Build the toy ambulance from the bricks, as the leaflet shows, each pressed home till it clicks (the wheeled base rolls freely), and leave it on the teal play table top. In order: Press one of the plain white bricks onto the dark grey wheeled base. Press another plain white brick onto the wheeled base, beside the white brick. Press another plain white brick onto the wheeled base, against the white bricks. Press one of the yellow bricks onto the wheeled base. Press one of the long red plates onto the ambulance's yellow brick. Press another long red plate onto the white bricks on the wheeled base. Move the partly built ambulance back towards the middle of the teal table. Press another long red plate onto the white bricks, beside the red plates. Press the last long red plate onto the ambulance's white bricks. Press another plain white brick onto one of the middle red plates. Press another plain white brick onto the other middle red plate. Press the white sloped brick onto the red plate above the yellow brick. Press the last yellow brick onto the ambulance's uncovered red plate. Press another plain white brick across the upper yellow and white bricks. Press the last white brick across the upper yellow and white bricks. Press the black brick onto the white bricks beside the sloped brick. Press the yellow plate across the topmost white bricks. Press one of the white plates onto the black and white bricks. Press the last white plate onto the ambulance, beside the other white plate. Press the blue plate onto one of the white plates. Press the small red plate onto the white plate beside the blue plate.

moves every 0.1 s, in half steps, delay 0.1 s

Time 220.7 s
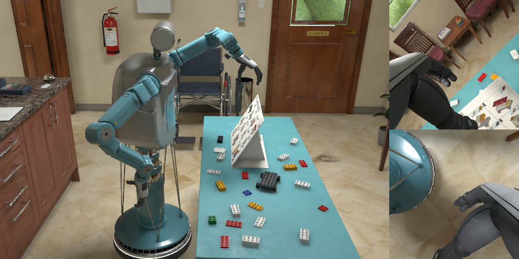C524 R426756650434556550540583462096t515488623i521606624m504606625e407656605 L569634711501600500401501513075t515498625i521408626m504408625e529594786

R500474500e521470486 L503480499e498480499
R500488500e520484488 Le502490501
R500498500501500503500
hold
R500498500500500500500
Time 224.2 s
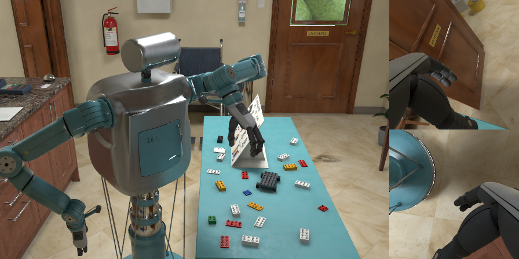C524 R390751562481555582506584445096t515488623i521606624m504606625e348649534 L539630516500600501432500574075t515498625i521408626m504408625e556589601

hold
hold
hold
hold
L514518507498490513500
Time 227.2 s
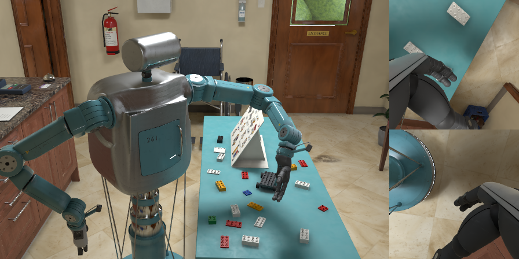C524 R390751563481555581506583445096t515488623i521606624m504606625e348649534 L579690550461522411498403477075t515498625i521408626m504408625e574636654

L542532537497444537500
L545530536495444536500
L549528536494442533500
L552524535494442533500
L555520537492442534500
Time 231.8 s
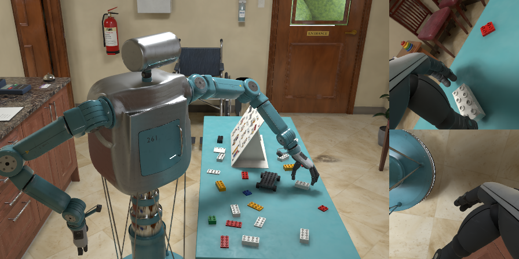C524 R390751563481555581506583445096t515488623i521606624m504606625e348649534 L629736643500600500412500548073t515497625i521409626m504409625e564639681

L500522500t500497500i500503500m500504500
L500514500t500498500i500504500m500505500
Lt500498500i500504500m500505500
Lt500498500i500504500m500505500
L502500501t500503500i500504500m500505500
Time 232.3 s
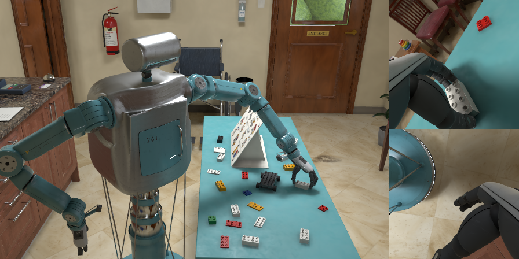C524 R390751563481555581506583445096t515488623i521606624m504606625e348649534 L629740643500600500412500548062t515492625i521415626m504415625e564641679

Lt500488499i500507499
Lt501472496i500515498m500507498
Lt503459491i499522496m500510497
Lt503462492m500512498
L500484500t503461490i499526495m500515497
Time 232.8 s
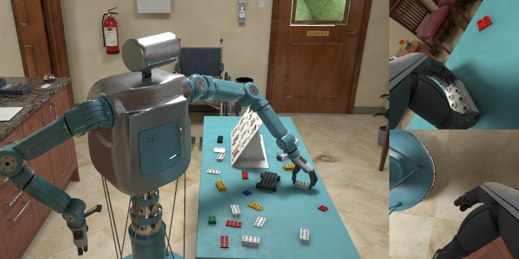C524 R390751563481555581506583445096t515488623i521606624m504606625e348649534 L630740643500600500412500548058t515490625i521417625m504417625e564641679

L500458500500498500500
L493444501500490500500
L484448501499476502500
L482452500500468500500
L481454497500464500500
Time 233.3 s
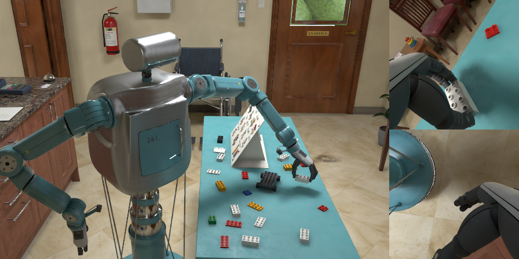C524 R390751563481555581506583445096t515488623i521606624m504606625e348649534 L628731643500600500409500541057t515489624i521418625m504417625e562635685

L467460499500454500500
L449468499500440500500
L438478498500434500500
L436490499500432500500
L435498501499432502500
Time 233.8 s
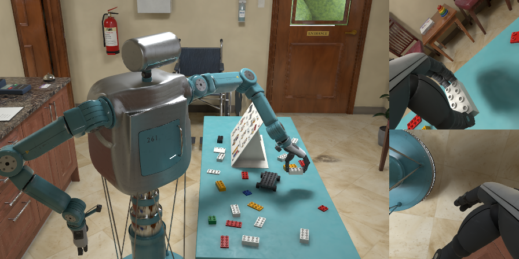C524 R390751563481555581506583445096t515488623i521606624m504606625e348649534 L618721643500600500400500496057t515489624i521418625m504417625e561627689

L436502499499430502500
L435504501501430503500
L433504500501432503500
L431506499501434503500
L429510498501434503500
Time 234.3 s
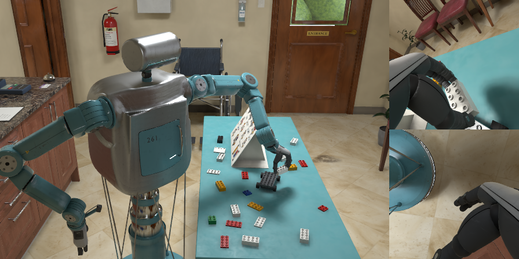C524 R390751563481555581506583445096t515488623i521606624m504606625e348649534 L599720643501600500426501433057t515489624i521418625m504417625e562635685

L431520499501440503500
L438532498501448503500
L458540499499464502500
L479542501499482502500
L493530501501494503500
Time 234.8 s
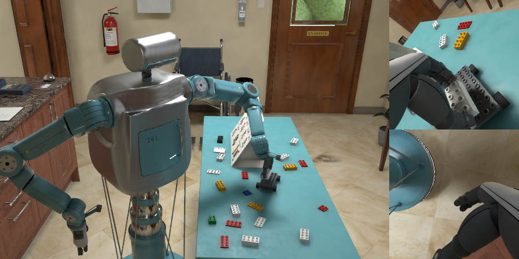C524 R390751563481555581506583445096t515488623i521606624m504606625e348649534 L585726643501600500460500408057t515489624i521418625m504417625e563643681

L498514499
hold
hold
L497502501
L497506501
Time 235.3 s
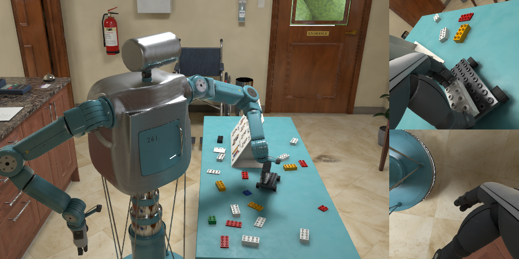C524 R390751563481555581506583445096t515488623i521606624m504606625e348649534 L584730643500600500463500407057t515489624i521418625m504417625e563646680

L498506499
L500506500
L500510500
L500514500
L500516500
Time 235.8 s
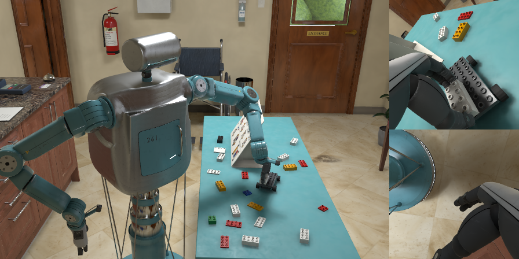C524 R390751563481555581506583445096t515488623i521606624m504606625e348649534 L584732643500600500463500407057t515490624i521418625m504417625e562647679

L498524499
L498532499
L498534499
L498534499
L504504500500500500500
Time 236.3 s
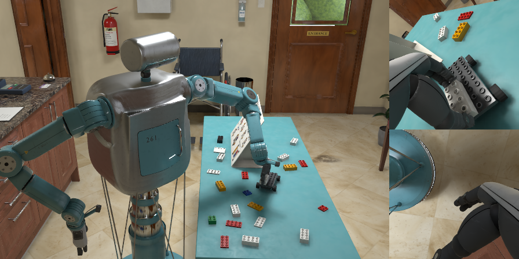C524 R389751563481555581506583445096t515488623i521606624m504606625e348650534 L584733643501600501463501407057t514490624i520418625m504418625e562648679

hold
hold
hold
hold
L502504501
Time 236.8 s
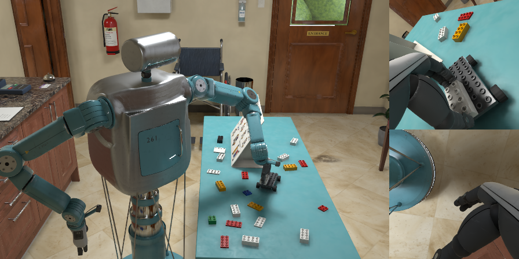C524 R390751563481555581506583445096t515488623i521606624m504606625e348649534 L585733643501600501463501407057t514490624i520418625m504418625e562648679

L500502500
L500500500
L498502499t503473496i500517498m500510499
L496506498499500502500t500494500i500504500m500502500
L495508497498502504500t500501500i500499500m500499500
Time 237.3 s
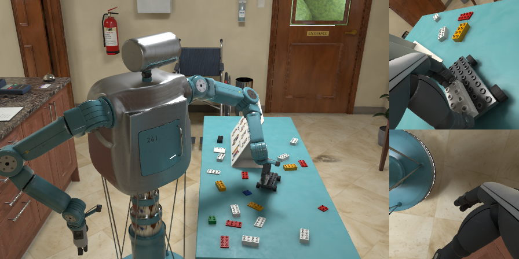C524 R390751563481555581506583445096t515488623i521606624m504606625e348649534 L584733643501600501463501407058t514491624i521418625m504417625e562648679

L496506498t500501500i500499500m500499500
L497504501t499501500i500498500m500498500
Lt499501500i500498500m500497500
Lt500507499i500493500m500492500
Lt501508500i500488500m500487500
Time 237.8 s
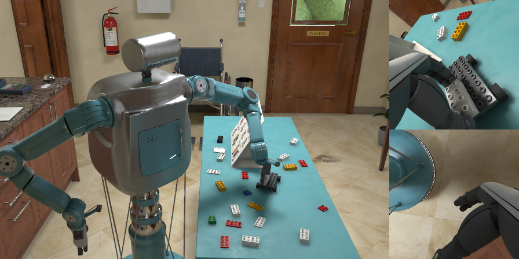C524 R390751563481555581506583445096t515488623i521606624m504606625e348649534 L584733643500600501462500407064t514494624i521415625m504415625e562647679

Lt501505500i500489500m500488500
Lt501501501i500493500m500491501
Lt500499500i500499500m500495501
Li500502500m500498501
Lt500499500i500504501
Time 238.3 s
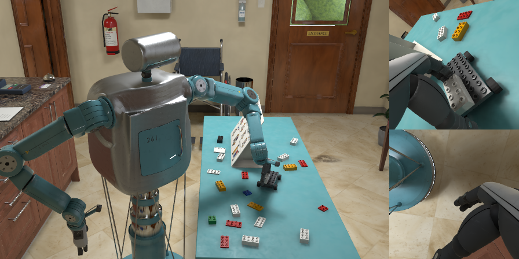C524 R390751563481555581506583445096t515488623i521606624m504606625e348649534 L584733643500600501462501407083t515499624i521401625m504401625e562648679

Li500504501m500500501
Li500505501m500501501
hold
Li500504500m500501500
Li500504500
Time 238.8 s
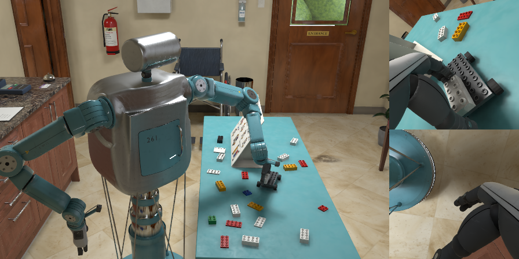C524 R390751563481555581506583445096t515488623i521606624m504606625e348649534 L584733643500600501462501407080t515499624i521405625m504404626e562648679

hold
hold
Lm500499501
hold
hold
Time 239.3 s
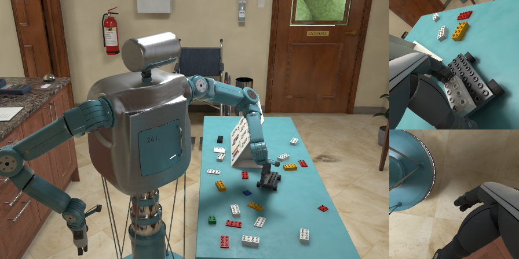C524 R390751563481555581506583445096t515488623i521606624m504606625e348649534 L584733643500600501462501407078t515499624i521407625m504405625e562648679

L501476498
L510450498
L542442497m500501500
L570452495m500503499
L579466495m500504499
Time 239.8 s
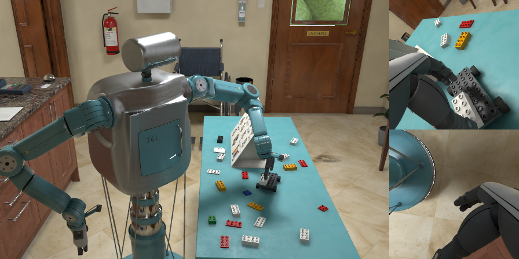C524 R390751563481555581506583445096t515488623i521606624m504606625e348649534 L592722642499600500462500407077t515499624i521408625m504406626e563642680

L570478495
L542488497m500501500
hold
hold
hold
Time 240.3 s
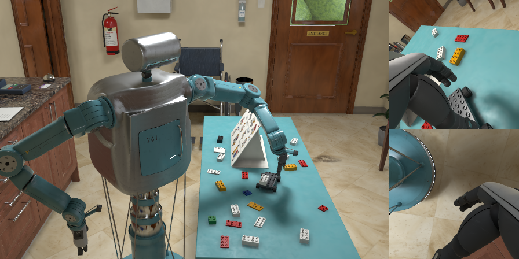C524 R390751563481555581506583445096t515488623i521606624m504606625e348649534 L601719641499600500462500407076t515499624i521408625m504408625e565642678

R500496500 L500498500
R500486500e506482483 L500484500e495492502
R501470498e508464475 L500468500e489484504
R499456497e507452477 L500454500e486476506
R500446500e505444478 L499446502e486474506
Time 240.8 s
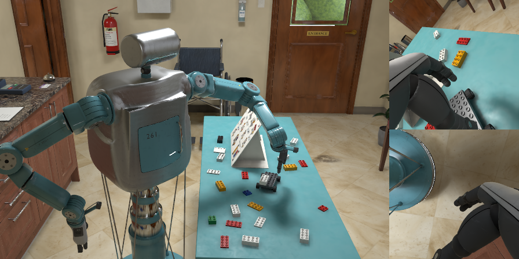C524 R390745563481555581506583445096t515488623i521606624m504606625e349643530 L601713641499600500462500407076t515499624i521408625m504408625e563639679

R502444501e504444479 L500446500e487470507
R500454500e502452487 L500454500e489474504
R500460500e501458494 L500460500e488478501
R500460500e502458496 L500460500e488478501
R500458500e501456494 L500460500e487478500
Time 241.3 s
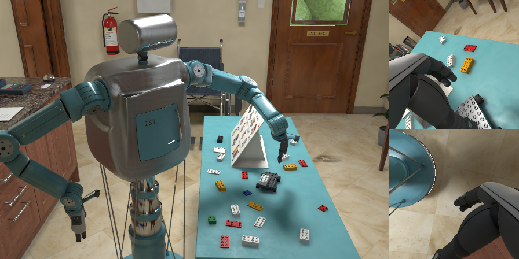C524 R390732563481555581506583445096t515488623i521606624m504606625e350630527 L601700642499600500462500407076t515499624i521408625m504408625e560632680

R499460502e503458495 L500464500e485482499
R500470500e503468499 L500472500e484490496
R500486500e503482499 Le484506496
hold
hold
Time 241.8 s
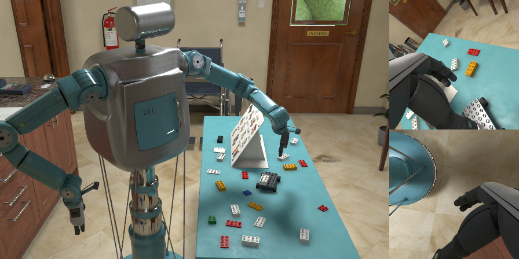C524 R390726563481555581506583445096t515488623i521606624m504606625e350624526 L601695642499600500462500407076t515499624i521408625m504408625e556630679

hold
L500498500
hold
B496504495
B487511486
B478519476
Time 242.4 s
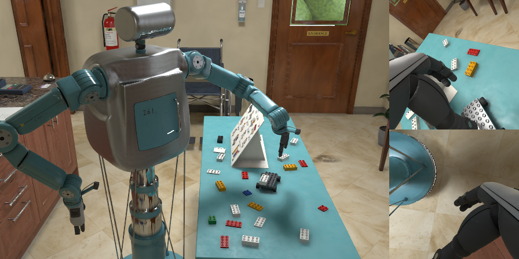C524 R390726565482555582505584445096t515488623i521606624m504606625e349624531 L602694641499600500461500408076t515499624i521408625m504408625e557631680

B469526467
B462533459
B457538453
B454541450
B453542448
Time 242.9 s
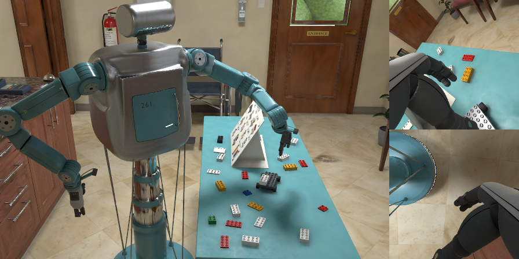C524 R384726595492555583498583445096t515488623i521606624m504606625e339624564 L604694644499600501450500414076t515499624i521408625m504408625e564631687

B454542448
B456539451
B461535456
B467530462
R499500497 B474523471
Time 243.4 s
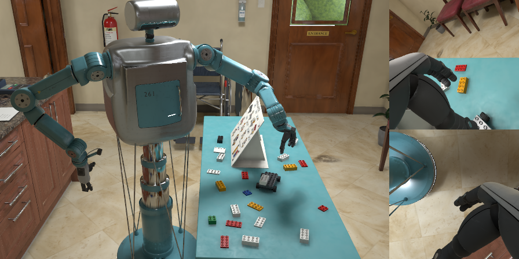C524 R383726644509555583487583446096t515488623i521606624m504606625e333624626 L608694647500600500433500426076t515499624i521408625m504408625e579631698

B482515480
B491507490
B494503494
B487503489
B475507478
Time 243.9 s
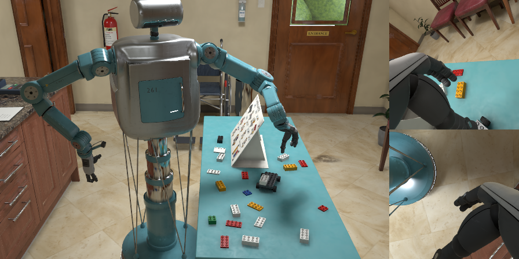C524 R384726657514555582484583447096t515488623i521606624m504606625e333623641 L609695647499600501429500430076t515499624i521408625m504408625e582631699

B463512468
B454516460
B447519453
B443521448
B440521447
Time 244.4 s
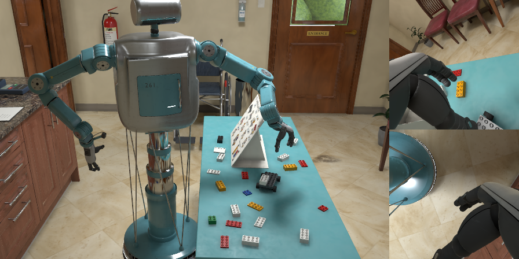C524 R381726687524555580478583450096t515488623i521606624m504606625e329623675 L604694649500600501421500439076t515499624i521408625m504408625e583631704

B441521447
B444520450
B450517455
B458514462
B467511470
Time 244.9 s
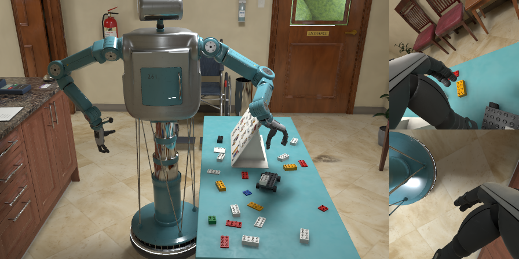C524 R385726735539555574468583455096t515488623i521606624m504606625e331623733 L596694655500600501410500455076t515499624i521408625m504408625e587631712

B477508479
B489504490
hold
hold
hold
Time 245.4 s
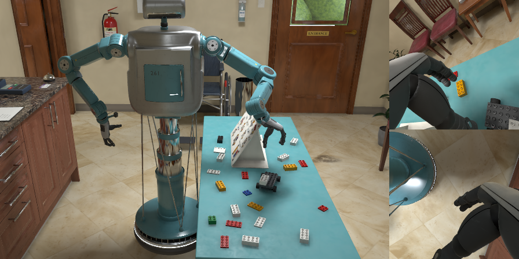C524 R389726751544555571465583457096t515488623i521606624m504606625e335623753 L594694656500600500408500462076t515499624i521408625m504408625e589631715

hold
hold
hold
hold
hold
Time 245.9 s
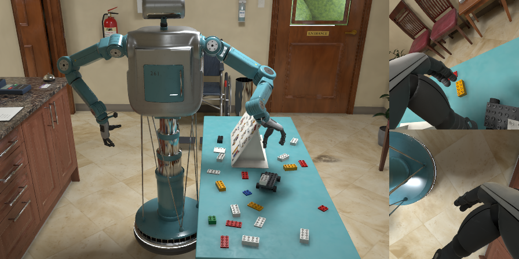C524 R389726750544555571465583457096t515488623i521606624m504606625e335623752 L594694656500600501408500462076t515499624i521408625m504408625e589631715

hold
R500506500 L500506500e496512503
R500518500e497516492 L500520500e493534505
R500532500e496530485 L500536500e490558506
R500546500e498542486 L498548499e488570505
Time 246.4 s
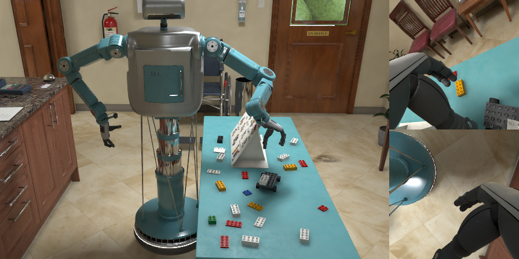C524 R389728751544555571465583457096t515488623i521606624m504606625e335627751 L594697656500600501408500461076t515499624i521408625m504408625e587638716

R500556500e501550489 L498556499e484576505
R500552500e503548490 L500554500e486570506
R500544500e500542491 L502544501e489562504
R500540500e498538490 L500540500e491558504
R500540500e498538490 L500540500e489560504
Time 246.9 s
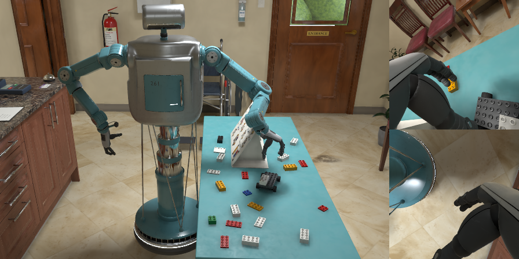C524 R389740751544555571465583457096t515488623i521606624m504606625e335637749 L594709656500600501408500461076t515499624i521408625m504408625e584652717

R500540500e499538488 L500540500e485564504
R500538500e497538487 L500538500e482568504
R500530500e494530486 L500528500e482568504
R500514500e495516488 Le482550504
hold
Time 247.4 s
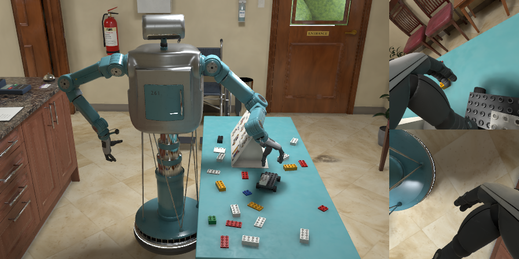C524 R389751751544555571465583457096t515488623i521606624m504606625e334647745 L594719656499600500408500462076t515499624i521408625m504408625e580672718

L500500500
hold
R501502498
L500498500
L502472505500510500500e525472508
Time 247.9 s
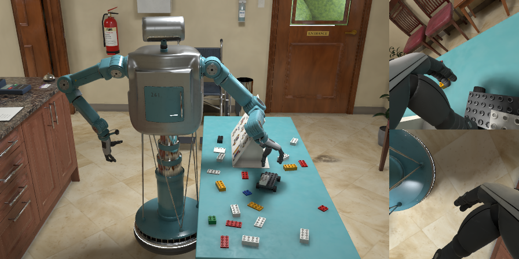C524 R389751750544555571465583457096t515488623i521606624m504606625e334647745 L594719656500600501408500461076t515499624i521408625m504408625e579672719

L502440510498522499500e550440521
L506410514498536499500e574396531
L511392519500548500500e579364540
L508396520502552501500
L503412520501550503500
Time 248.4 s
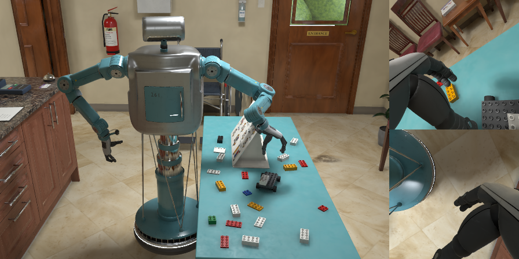C524 R389751750544555571465583457096t515488623i521606624m504606625e334647745 L596699660501600499401501490076t515499624i521408625m504408625e595647728

L507420521501546503500
L516414530502554501500
L522404540501564498500
L528408555501570498500
L534422566500572500500
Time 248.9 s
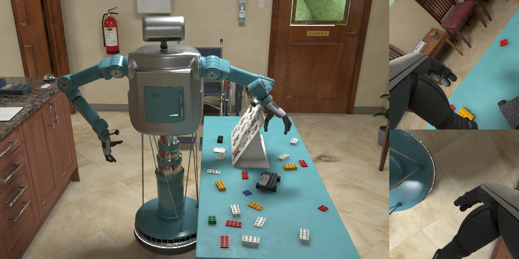C524 R389751750544555571465583457096t515488623i521606624m504606625e334647745 L599675668500600500409500541076t515499624i521408625m504408625e590652748

L539456578500574500500
L543492587500574500500
L543526587500572500500
L540550581500572500500
L535568572499574497500
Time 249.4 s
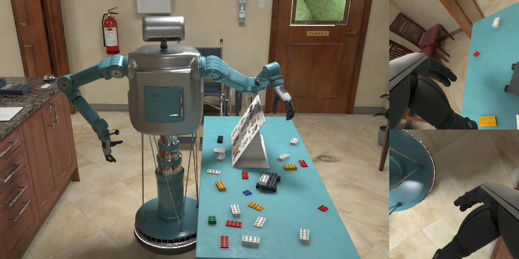C524 R389751750544555571465583457096t515488623i521606624m504606625e334647745 L609671689499600500454500589076t515499624i521408625m504408625e575661768

L534578566499574497500
L530586560500572500500
L528594555500574500500
L525604548501574498500
L521610542501572498500
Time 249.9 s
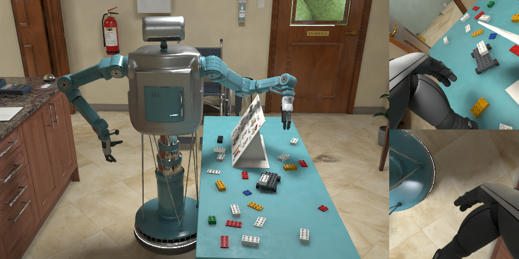C524 R389751750544555571465583457096t515488623i521606624m504606625e334647745 L618694705499600499520501598076t515499624i521408625m504408625e573662770

L516616535501568498500
L513618527501564498500
L509610518501554498500
L505598512502542496500
L504578506502526496500
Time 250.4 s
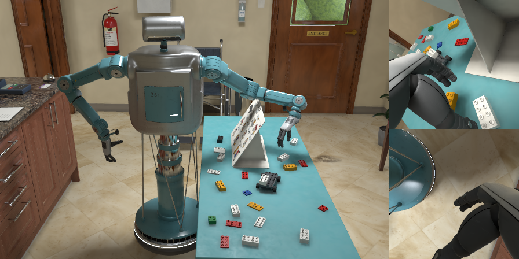C524 R389751750544555571465583457096t515488623i521606624m504606625e334647745 L621724712499600499569501572076t515499624i521408625m504408625e580663756

L503558504501514498500
L502534501
hold
hold
hold
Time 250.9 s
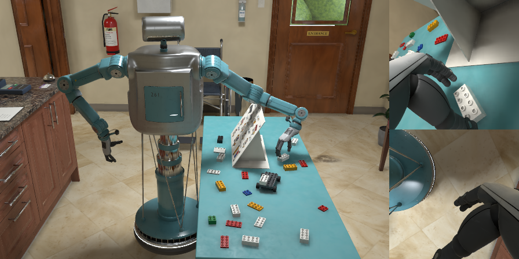C524 R389751750544555571465583457096t515488623i521606624m504606625e334647745 L621734713500600500576500565076t515499624i521408625m504408625e582664751

L500508500
L498516499t500497500i500502500m500503500
L499524497t500494500i500503500m500502500
L499528497t500498500i500502500m500502500
L497528496t500495500i500505500m500505500
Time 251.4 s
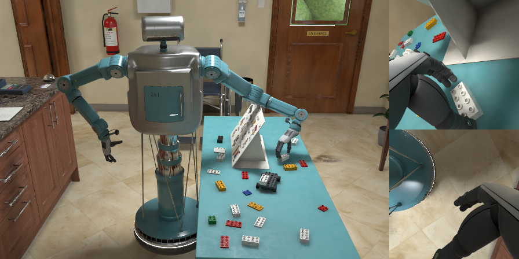C524 R389751751544555571465583457096t515488623i521606624m504606625e334647745 L622737713501600500576500565070t515495624i521410625m504410625e582665750

L499522497t500495500i500505500
L504500497500500500500i500505500m500505500
Lt500496500i500505500m500505500
Lt500496500i500505500m500505500
Lt500496500i500505500m500505500
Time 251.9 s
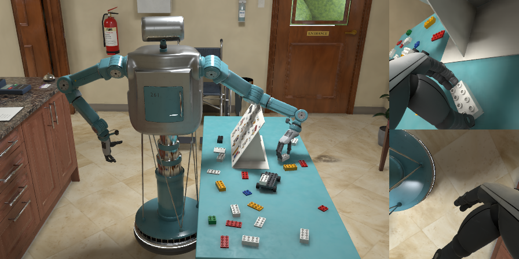C524 R389751750544555571465583457096t515488623i521606624m504606625e334647745 L622737713502600500576499565055t515489624i521419625m504418625e582665749

Lt500496500i500505500m500505500
L503504499500500500500t500496500i500505500m500505500
Lt500496500i500505500m500505500e506490505
Lt500499500i500501500m499500500
L502502501t500493499i500503499m500501499
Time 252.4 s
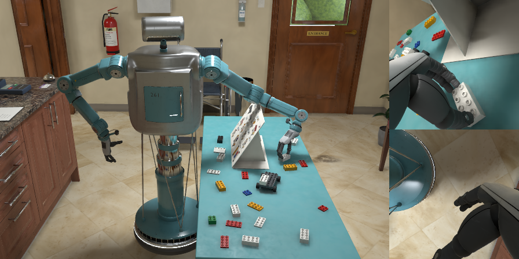C524 R389751750544555571465583457096t515488623i521606624m504606625e334647745 L622737712502600500576499565047t515486624i521424626m504423625e582664749

L499508502t500495500i500502500m500500499
L494520504501498503500t500503500i500495500m500495500
L493520505500498504500t500511500i500487500m500488500
L493510505t501512500i500485500m500487501
L496500504t502513500
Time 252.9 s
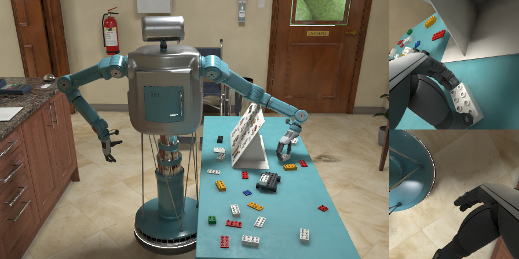C524 R389751750544555571465583457096t515488623i521606624m504606625e334647745 L622738713501600500576499566059t513488624i521415626m504414625e583664749

L497490505t502512500
L498482504t502505500
L499482502t500499500
L498488499
hold
